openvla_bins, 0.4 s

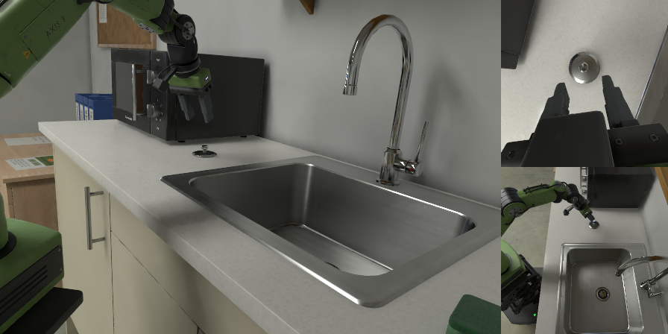R -133 -134 966, 14 75 64, 91 16 -38, 46. Camera 419, 7 -96 -26

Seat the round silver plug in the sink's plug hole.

128 140 141 132 132 127 125
